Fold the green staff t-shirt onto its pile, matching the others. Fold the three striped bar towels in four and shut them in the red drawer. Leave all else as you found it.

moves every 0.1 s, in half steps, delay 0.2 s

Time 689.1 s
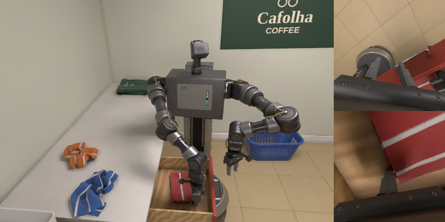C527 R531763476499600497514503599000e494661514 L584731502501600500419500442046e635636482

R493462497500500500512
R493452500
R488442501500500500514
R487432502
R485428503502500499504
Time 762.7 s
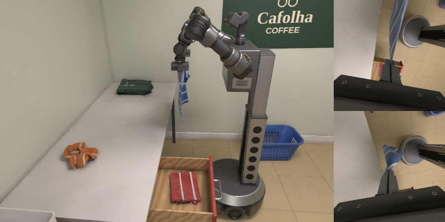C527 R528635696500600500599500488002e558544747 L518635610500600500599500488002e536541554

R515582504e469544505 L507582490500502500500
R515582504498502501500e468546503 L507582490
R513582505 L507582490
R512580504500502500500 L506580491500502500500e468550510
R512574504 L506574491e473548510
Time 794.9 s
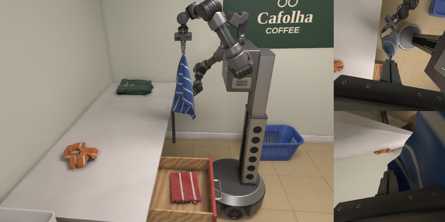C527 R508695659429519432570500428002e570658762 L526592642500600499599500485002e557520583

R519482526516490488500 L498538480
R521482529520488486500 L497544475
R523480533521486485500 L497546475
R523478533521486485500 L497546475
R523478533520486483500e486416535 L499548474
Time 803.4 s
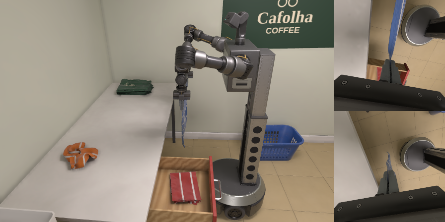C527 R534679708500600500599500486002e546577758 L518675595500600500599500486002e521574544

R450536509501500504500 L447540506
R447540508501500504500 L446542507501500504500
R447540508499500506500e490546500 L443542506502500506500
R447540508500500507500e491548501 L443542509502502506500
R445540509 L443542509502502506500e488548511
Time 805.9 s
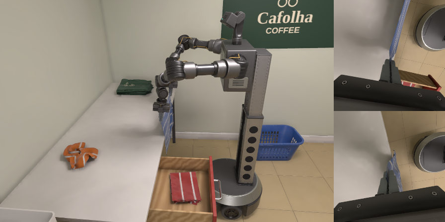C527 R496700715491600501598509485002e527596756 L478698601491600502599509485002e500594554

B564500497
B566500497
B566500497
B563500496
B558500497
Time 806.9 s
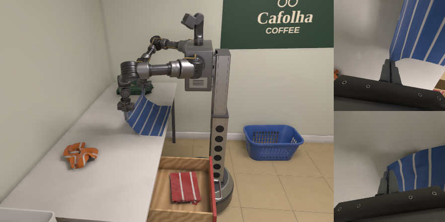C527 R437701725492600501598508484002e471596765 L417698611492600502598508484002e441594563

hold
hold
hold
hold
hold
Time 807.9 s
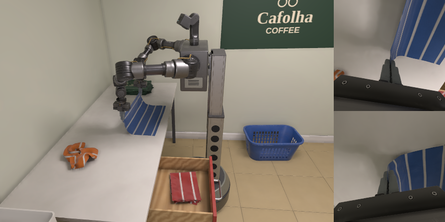C527 R434701726491600501598509483002e469596766 L414698612492600502598508483002e438594564

hold
hold
R492506499501500502500 L492506499500500503500
R480514500501498504500 L482516498501500504500
R466526497500498507500 L470528496500498507500
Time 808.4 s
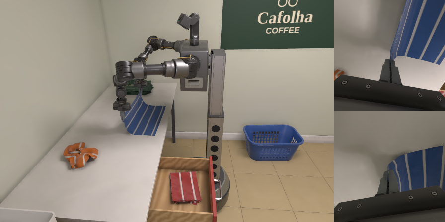C527 R434701726491600501598509483002e469596765 L413698612492600502598508483002e438594564

R456532497501498509500 L460536496501498509500
R453538496503498510500 L455542495501498509500
R452540498503498510500 L452544498501498512500
R452542502503498510500e495550486 L453546499501498512500e501556502
R453542504501498512500 L453546504502498513500e500558507
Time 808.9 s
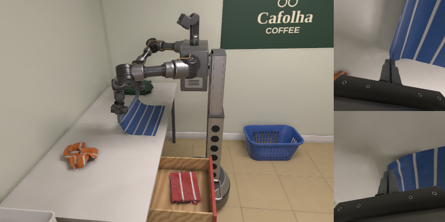C527 R423709725484599502598516485002e466603761 L404707611485599502598515485002e438602566

R457542506502498513500 L455550503502498513500e501550512
R457542506503498515500 L455548505502500516500
R462538505502500513500 L459544505502500513500
R469534505501500512500 L466538504501500512500
R478526503500500510500 L475530503501500509500
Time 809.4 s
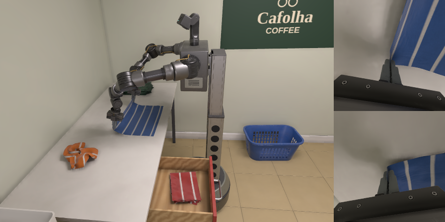C527 R413719726475597504596525487002e465614757 L393718612475597503596525486002e438614570

R485520503501500509500 L482520503501500509500
R491510501 L490510500
R497502500
hold
hold
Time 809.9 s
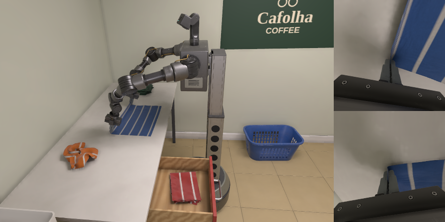C527 R408724727469595504594531487002e465618756 L388724613469595505594531487002e438618572

hold
hold
R504490499 L507490500
R512482499 L513480498
R518472497 L522470497
R526468499 L529464496
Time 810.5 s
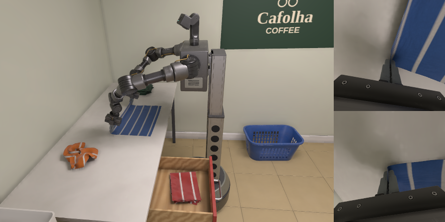C527 R409723726469595504594531487002e465617757 L389722613469595504594531487002e438617570

R532464497 L537460496
R535464494500500503500 L540460494498500501500
R540468494e510470525 L544464493
R543470494 L547466494501500502500
R545476495 L551470493501500502500
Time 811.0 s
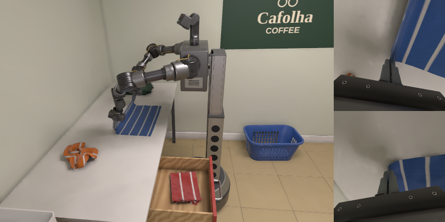C527 R417714725468595504594532487002e468611763 L398713611469595504594532486002e439609563

R547482494501500502500 L553476492
R549486492 L556482492498500501500
R550488494 L556486492
R550490494500500503500 L559490493500500503500
R550494494 L559494490
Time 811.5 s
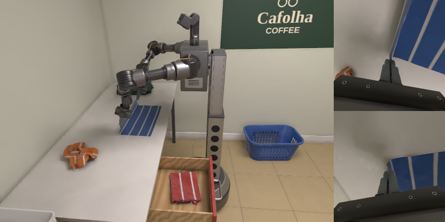C527 R429710724467594505593533487002e470607767 L412707610467594504593533486002e440605557

R551500493e505498507 L560500491
R553504492501500502500 L560506491500500500500
R551508493 L557510491501500502500e503508498
R549512492 L557514491
R549514492 L556516492
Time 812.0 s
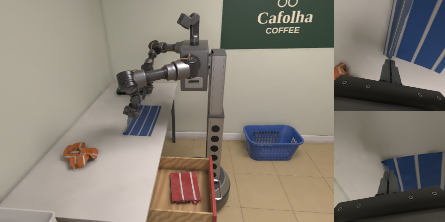C527 R443710722465594505593535487002e471608769 L428708607465594505593535487002e441606554

R549518492501500502500 L554520493498500501500e502534499
R547524494e507536503 L551526493e507550495
R543528494500500503500e514548510 L550532491500500503500e508552494
R541532495e516550508 L547538491
R538532495 L544538493
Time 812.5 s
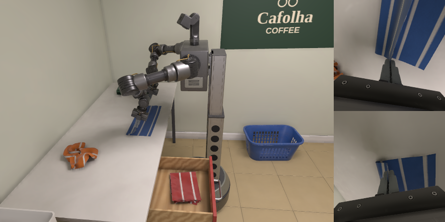C527 R453715720464593505592536487002e473615770 L440713606464593505592536486002e443615553

R534532496501500502500 L538536495
R527530496 L531534495501500502500
R520524498 L522528497
R513516498 L515520497
R507508500 L509510499
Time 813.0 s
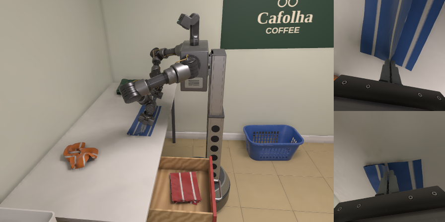C527 R461722719464593505592537487002e475624769 L449722604463593505592537487002e445625553

R503504500
hold
hold
hold
hold
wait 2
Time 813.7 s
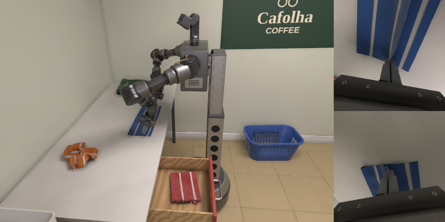C527 R462723719464593505592537487002e475625769 L449723604463593505592537487002e445626553

R506498498500500503500 L509502499
R510498497 L517502496e508514501
R518500497 L524502495498498501500e506524501
R518500497 L524500495e506524501
R513500498 L516500498e502516503
Le500506500
hold
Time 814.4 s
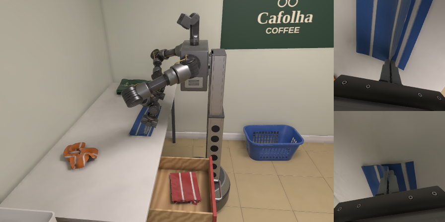C527 R465723718462593505592538487002e475626769 L454723603463593505592537487002e446630553

R500500500
hold
hold
hold
R500500500500498500510 L502500499503502500510
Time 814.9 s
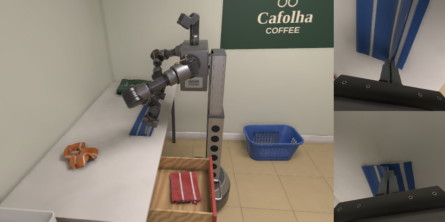C527 R465723718463593505592538487002e475626769 L454723604463593505592537487002e446630553

R501502502500498500518 L503500498503502500518
R504500499500500500500 L505500497
R509500499 L507498500500500500500
R518502497499500496500 L513502498499500496500
R528504497499500491500 L518504497499500491500
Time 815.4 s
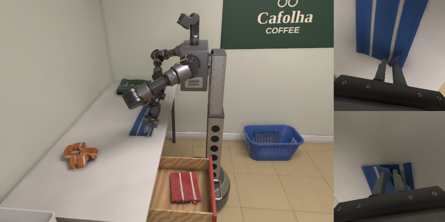C527 R466723718463593505592538487020e475627769 L455723603463593506592537487020e447631551

R537504496497500490500e500512497 L522504497497500490500e494494509
R541504493499500491500e507522500 L527504496497500490500
R543504494499500488500e506520498 L528502497497500490500
R543502494500500486500 L529500496498500487500
R543498494498500484500 L529498496498500484500
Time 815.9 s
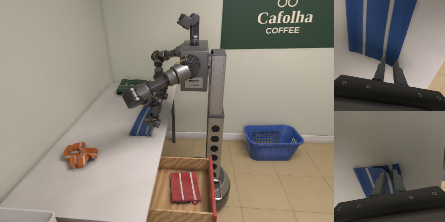C527 R475724717470595504594530487020e476630768 L461724602470595504594530486020e446630553

R540492494498500484500 L527494496498500484500
R531476495497500482500 L520476498498500484500
R520454498497500482500 L513454498497500482500
R507430500497500478500 L504428499497500478500
R498414501498500477500e480406507 L497414500495500476500
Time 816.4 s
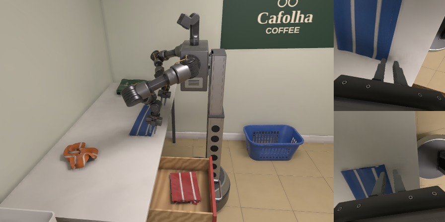C527 R483720716484599502598516486020e474626768 L466720602484599503598516486020e445625553

R493420500498500480500e485402506 L496420501497500478500
R493440500497500482500e495422506 L496440501497500482500
R496468501 L497468500
R497488500
hold
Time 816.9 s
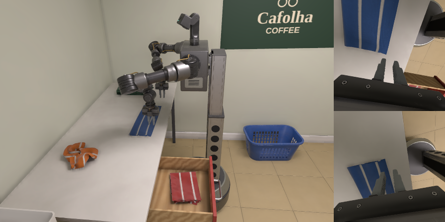C527 R482703716499600500599501486020e472607770 L465703601500600500599501486020e442608552

hold
R500500500 L500500500
R498502501500496500500 L500496500
R496504501500492500500 L499492498
R491506501500484500503 L499486498
R488508501500478500500 L498480497
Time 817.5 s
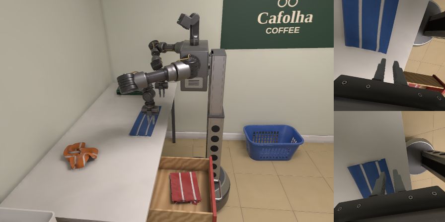C527 R482703716500600500599500488020e472607770 L465703602500600500599500486020e442608552

R485510503498472501500 L495476496
R484512502498468501500 L494472495
R484512502500466503503 L495470496
R481512501500466503500 L496470498e500468497
R481510501498466501500 L495470496e502466496
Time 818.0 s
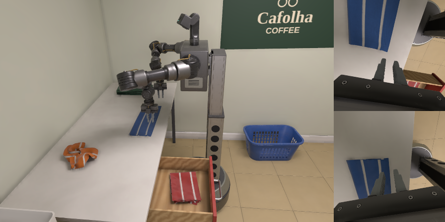C527 R478706717499600499599501513026e473609771 L464697600500600500599500486020e443602550

R482510503498468501500 L495472496
R484512502498468501504 L495472496
R484512502500468503500 L495470496
R484512502501466502500 L495470493
R482512503501466502500 L494470495
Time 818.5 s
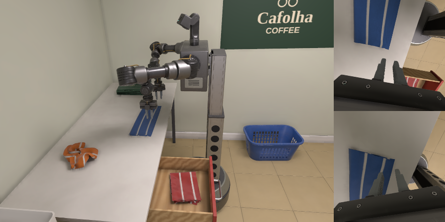C527 R474709717499600498593502538030e474611772 L463690600499600500599501486020e444595548

R481512501498466501504 L495470496
R482512503498466501500e502500503 L495470496
R482512503498466501500 L495470496
R482512503498466501500 L495470496
R483512500498468501504 L495472493
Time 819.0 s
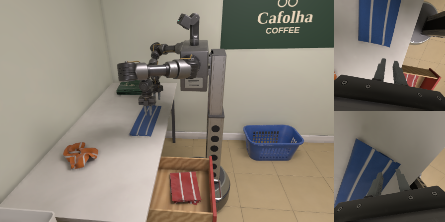C527 R470712718499600497577503563034e474612772 L462682599499600500599501486020e446588546

R484510502500468503500 L495470493
R484512502500466503500 L495470496e511466492
R484512502498466501500 L495470496e513458494
R482512503500466500504 L495470496499500498500
R482510503500468500500 L495470496
